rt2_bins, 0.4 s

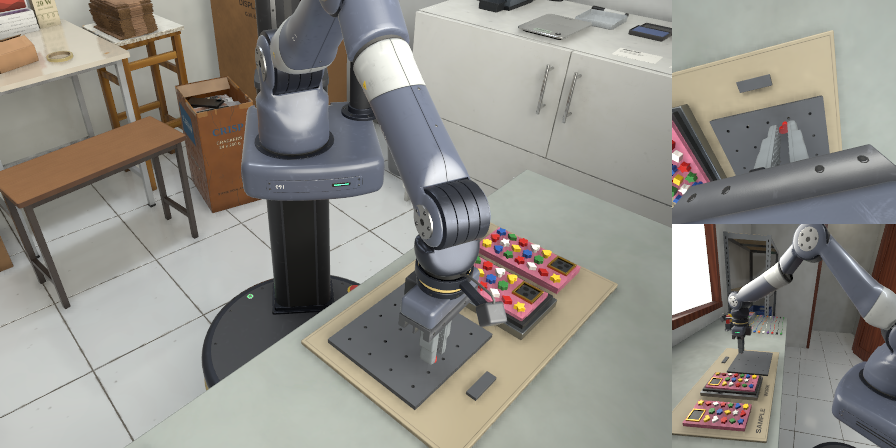R 604 176 876, 0 0 -100, 69 -72 0, 14. Base. Camera 1116 5 1470, -80 6 -59, 8 100 -1

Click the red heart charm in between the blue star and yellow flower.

0 81 149 140 128 129 80 235 128 128 128
